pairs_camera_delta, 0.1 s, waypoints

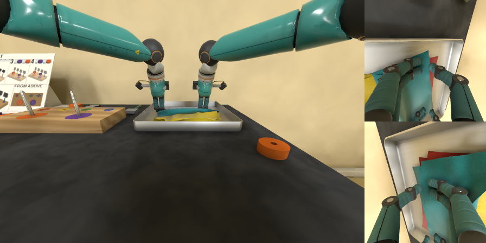R 87 -71 569, 0 61 79, 0 79 -61, 12, tips 0 -16 146, 12 13 146, -12 13 146. L -93 -67 556, -1 61 79, 3 -79 61, 11, tips 0 15 145, 12 -13 146, -12 -13 146. Base. Head 0 20. Camera 156, 0 -94 -34

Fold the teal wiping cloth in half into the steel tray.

R: position x=+2 y=+4 z=+2 rotation rx=-1.1 ry=+0.1 rz=-0.1 grip=+5 thumb thumb_x=+0 thumb_y=-1 thumb_z=+0 index index_x=+0 index_y=+6 index_z=+2 middle middle_x=+0 middle_y=+5 middle_z=+2 | L: position x=-4 y=+4 z=+2 rotation rx=-1.0 ry=-0.2 rz=+0.3 grip=+5 thumb thumb_x=+0 thumb_y=+1 thumb_z=+1 index index_x=+0 index_y=-4 index_z=+1 middle middle_x=+0 middle_y=-4 middle_z=+1 | base forward=+0 left=+0 turn_left=+0.0 | head pan=+0.1 tilt=+0.2
